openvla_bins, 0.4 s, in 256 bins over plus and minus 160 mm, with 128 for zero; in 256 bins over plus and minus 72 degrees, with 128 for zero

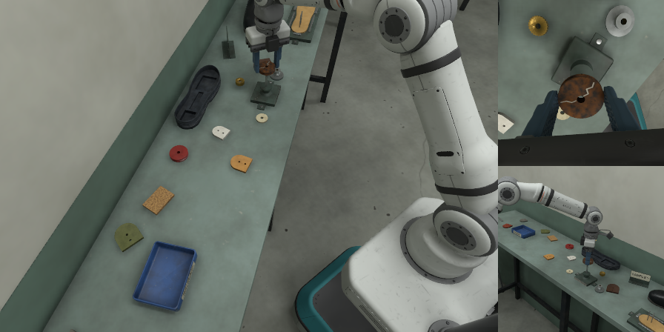R 52 -295 950, 2 57 82, 94 -28 18, 51. Camera 736, -1 -57 -82

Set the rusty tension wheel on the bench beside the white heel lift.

89 151 102 128 128 128 109
